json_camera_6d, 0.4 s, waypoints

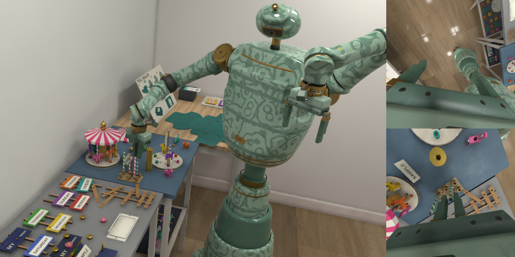R -247 117 1660, -11 90 42, 81 33 -49, 15. L 328 7 1129, -10 90 42, -65 -38 66, 110. Base. Camera 948, 11 -90 -42
{"right": {"position": [-0.247, 0.117, 1.660], "rotation": [0.582, -0.286, 0.761, 0.806, 0.330, -0.492], "gripper": 0.015}, "left": {"position": [0.328, 0.007, 1.129], "rotation": [-0.755, 0.203, -0.624, -0.647, -0.382, 0.659], "gripper": 0.110}, "base": [0.000, 0.000, 0.000]}

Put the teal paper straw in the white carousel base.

{"right": {"position": [-0.248, 0.126, 1.665], "rotation": [0.582, -0.285, 0.762, 0.805, 0.331, -0.492], "gripper": 0.015}, "left": {"position": [0.328, 0.007, 1.129], "rotation": [-0.755, 0.203, -0.624, -0.647, -0.382, 0.659], "gripper": 0.110}, "base": [0.000, 0.000, 0.000]}
